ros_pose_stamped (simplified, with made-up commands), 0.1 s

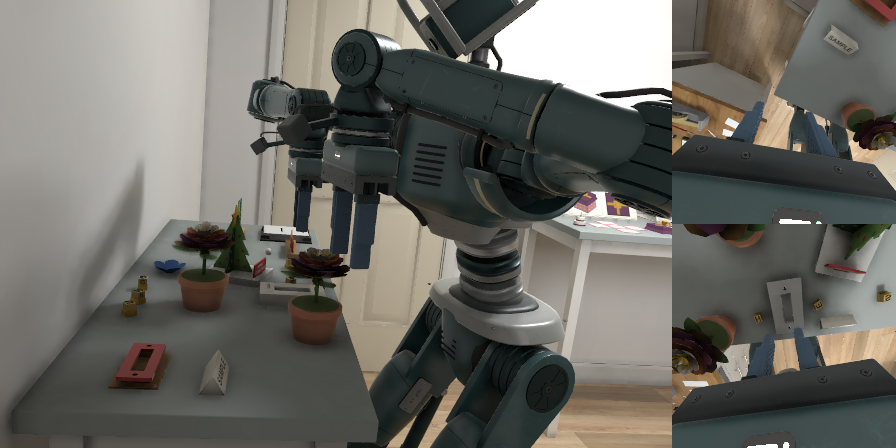R 290 -100 151, 0 1 -100, -10 -99 -1, 28. L 339 304 207, 0 0 -100, 4 -100 0, 55. Base. Camera 564 918 367, -31 -93 -20, -95 30 9
right_pose: {position: {x: 0.2902, y: -0.1005, z: 0.1513}, orientation: {x: -0.999, y: 0.051, z: 0.001, w: 0.003}}
right_gripper: {position: 0.0282}
left_pose: {position: {x: 0.3391, y: 0.3040, z: 0.2069}, orientation: {x: -1.000, y: -0.019, z: 0.001, w: 0.002}}
left_gripper: {position: 0.0548}
base: {forward: 0.0000, left: 0.0000, turn_left: 0.000}

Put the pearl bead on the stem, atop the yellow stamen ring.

right_pose: {position: {x: 0.2874, y: -0.1521, z: 0.1373}, orientation: {x: -0.998, y: 0.059, z: 0.001, w: 0.003}}
left_pose: {position: {x: 0.3392, y: 0.3040, z: 0.2071}, orientation: {x: -1.000, y: -0.020, z: 0.001, w: 0.002}}
base: {forward: -0.0001, left: 0.0000, turn_left: 0.000}
